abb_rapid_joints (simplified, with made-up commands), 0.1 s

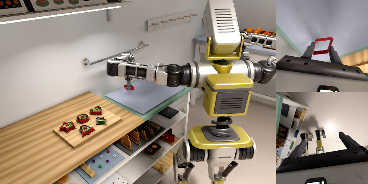R joints 113 61 -93 125 -71 97 -115, 336 -224 201, 0 0 -100, 0 -100 0, 110. L joints 104 76 -111 92 -87 82 -70, 422 448 73, 1 0 -100, -100 -8 -1, 47. Torso joints 351. Base. Camera -902 410 722, 88 -2 -47, -3 -100 -3
T_ROB_R: MoveAbsJ [113.1,61.3,-93.3,125.2,-71.0,97.3,-115.1], v10, fine, tool0;
T_ROB_R: g_MoveTo 110.0;
T_ROB_L: MoveAbsJ [104.0,75.7,-111.3,92.4,-87.1,81.8,-69.6], v10, fine, tool0;
T_ROB_L: g_MoveTo 47.4;
Set_torso [350.7];
Set_base [0.0,0.0,0.0];

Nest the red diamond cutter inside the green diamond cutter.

T_ROB_R: MoveAbsJ [113.1,61.3,-93.3,125.2,-71.0,97.4,-115.1], v10, fine, tool0;
T_ROB_L: MoveAbsJ [105.0,85.8,-110.3,99.5,-90.0,84.8,-73.9], v500, fine, tool0;
T_ROB_L: g_MoveTo 41.6;
Set_base [-0.1,0.0,0.0];
